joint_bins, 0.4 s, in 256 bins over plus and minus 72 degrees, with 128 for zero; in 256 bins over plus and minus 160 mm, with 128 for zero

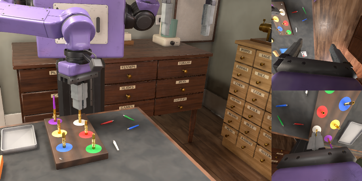R joints 96 22 84 94 -52 -104 -114, 484 -22 877, 0 0 -100, 61 -79 0, 4. L joints 155 6 9 76 20 -96 36, 550 237 1091, 0 0 -100, 0 100 0, 94. Torso joints 664. Camera 1166 -35 1179, -91 23 -36, 22 97 5

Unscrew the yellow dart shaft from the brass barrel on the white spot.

129 128 127 128 128 129 134 44 128 128 128 128 128 128 128 255 128
